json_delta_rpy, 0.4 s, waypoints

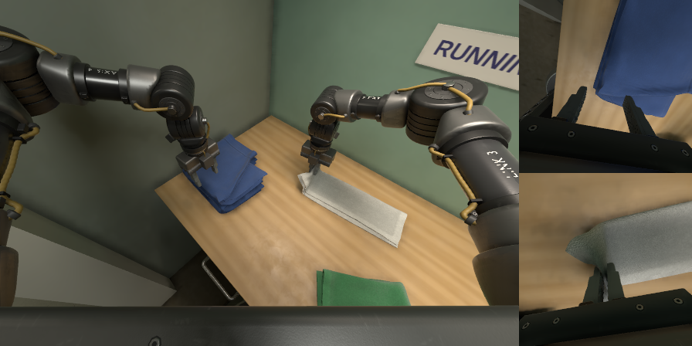R 595 -214 919, -3 -5 -100, -58 -81 6, 8. L 498 171 1011, 0 0 -100, 76 -65 0, 60. Base. Head 0 52. Camera 125 0 1495, 62 0 -78, 0 -100 0

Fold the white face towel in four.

{"right": {"position": {"x": -24.2, "y": -33.0, "z": 37.0}, "rotation": {"roll": 5.3, "pitch": -3.0, "yaw": -0.1}, "grip": 0.04}, "left": {"position": {"x": 0.4, "y": -0.2, "z": -0.4}}}
